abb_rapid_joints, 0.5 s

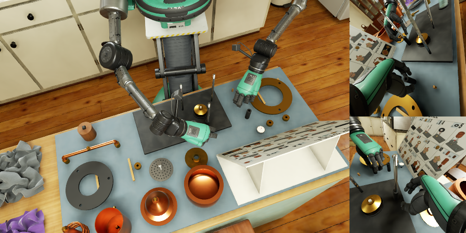R joints 67 9 -56 49 94 -72 -29, 547 53 67, -41 24 -88, 46 89 3, 30, tips 15 24 124, 23 70 125, 6 70 125, -10 40 66, -21 39 60. L joints 61 81 -76 125 68 -42 12, 414 224 48, 0 1 -100, -80 61 1, 26, tips 15 -27 125, 24 -68 125, 6 -68 125, -10 -40 66, -22 -39 60. Torso joints 309. Base. Camera 997 -41 929, -52 -1 -85, 9 99 -7
T_ROB_R: MoveAbsJ [66.8,9.0,-56.0,48.9,94.4,-72.2,-28.6], vmax, fine, tool0;
T_ROB_R: g_MoveTo 30.3;
T_ROB_R: Set_thumb [15.1,24.3,123.9];
T_ROB_R: Set_index [23.3,69.6,125.3];
T_ROB_R: Set_middle [6.3,69.7,124.9];
T_ROB_R: Set_ring [-9.8,40.2,66.0];
T_ROB_R: Set_little [-21.5,38.9,59.5];
T_ROB_L: MoveAbsJ [61.2,80.8,-75.9,125.4,67.8,-42.4,11.9], vmax, fine, tool0;
T_ROB_L: g_MoveTo 26.3;
T_ROB_L: Set_thumb [15.3,-26.5,124.5];
T_ROB_L: Set_index [23.6,-68.0,125.4];
T_ROB_L: Set_middle [6.0,-67.7,125.2];
T_ROB_L: Set_ring [-9.8,-40.0,66.1];
T_ROB_L: Set_little [-21.6,-38.5,59.7];
Set_torso [309.2];
Set_base [0.0,0.0,0.0];

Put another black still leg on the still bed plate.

T_ROB_R: Set_thumb [15.3,23.7,123.9];
T_ROB_R: Set_index [23.3,69.5,125.3];
T_ROB_R: Set_middle [6.3,69.8,124.8];
T_ROB_R: Set_ring [-9.8,40.3,66.0];
T_ROB_R: Set_little [-21.3,38.9,59.5];
T_ROB_L: g_MoveTo 10.3;
T_ROB_L: Set_thumb [15.4,-34.6,124.6];
T_ROB_L: Set_index [23.6,-58.6,125.5];
T_ROB_L: Set_middle [6.0,-58.3,125.2];
T_ROB_L: Set_ring [-9.8,-40.1,65.4];
T_ROB_L: Set_little [-21.4,-38.5,59.7];
